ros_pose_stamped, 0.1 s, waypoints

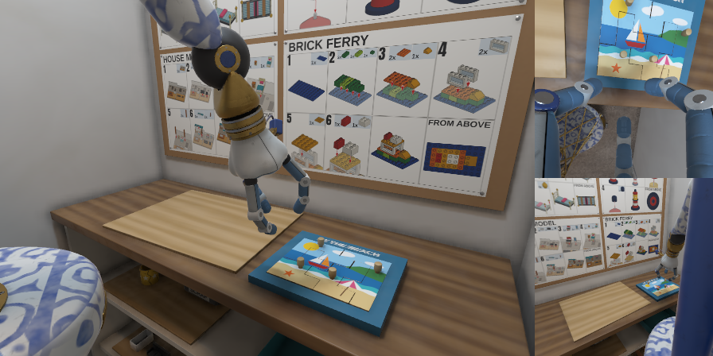R 498 25 156, 36 6 -93, 16 -99 0, 52, tips 0 -35 147, 29 17 147, -29 17 147. Base. Camera 281 -382 350, 42 86 -28, 90 -44 -1
pose: {position: {x: 0.4981, y: 0.0251, z: 0.1556}, orientation: {x: -0.980, y: -0.080, z: -0.184, w: 0.015}}
gripper: {position: 0.0521}
thumb: {thumb_x: 0.0000, thumb_y: -0.0347, thumb_z: 0.1469}
index: {index_x: 0.0292, index_y: 0.0168, index_z: 0.1468}
middle: {middle_x: -0.0291, middle_y: 0.0170, middle_z: 0.1467}
base: {forward: 0.0000, left: 0.0000, turn_left: 0.000}

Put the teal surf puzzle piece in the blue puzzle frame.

pose: {position: {x: 0.4593, y: 0.0371, z: 0.1766}, orientation: {x: -0.977, y: -0.080, z: -0.195, w: 0.014}}
gripper: {position: 0.0526}
thumb: {thumb_x: 0.0000, thumb_y: -0.0350, thumb_z: 0.1469}
index: {index_x: 0.0302, index_y: 0.0172, index_z: 0.1467}
middle: {middle_x: -0.0300, middle_y: 0.0174, middle_z: 0.1466}
